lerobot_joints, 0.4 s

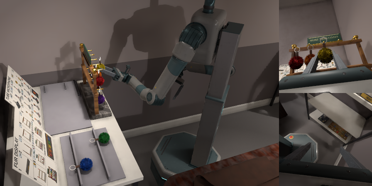R joints -32 10 -14 125 -150 69 -68, 260 -65 741, 24 55 -80, 96 -22 14, 128. L joints 17 13 -39 83 -100 -85 95, 647 299 1035, 58 64 50, 74 -67 0, 55. Torso joints 831. Base. Camera -236 1556 1828, 35 -76 -54, -90 -44 5
{"right_j1.pos": -31.9, "right_j2.pos": 9.6, "right_j3.pos": -13.8, "right_j4.pos": 125.3, "right_j5.pos": -150.4, "right_j6.pos": 68.8, "right_j7.pos": -67.9, "right_grip.pos": 100, "left_j1.pos": 16.5, "left_j2.pos": 13.4, "left_j3.pos": -38.9, "left_j4.pos": 82.9, "left_j5.pos": -99.9, "left_j6.pos": -84.9, "left_j7.pos": 95.3, "left_grip.pos": 43, "t1.pos": 830.6, "forward.pos": 0.0, "left.pos": 0.0, "turn_left.pos": 0.0}

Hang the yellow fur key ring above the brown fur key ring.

{"right_j1.pos": -31.9, "right_j2.pos": 9.7, "right_j3.pos": -13.8, "right_j4.pos": 125.3, "right_j5.pos": -150.4, "right_j6.pos": 68.8, "right_j7.pos": -67.9, "right_grip.pos": 100, "left_j1.pos": 19.2, "left_j2.pos": 14.7, "left_j3.pos": -37.1, "left_j4.pos": 78.2, "left_j5.pos": -97.6, "left_j6.pos": -82.9, "left_j7.pos": 98.6, "left_grip.pos": 35, "t1.pos": 830.5, "forward.pos": -0.1, "left.pos": 0.0, "turn_left.pos": 0.0}
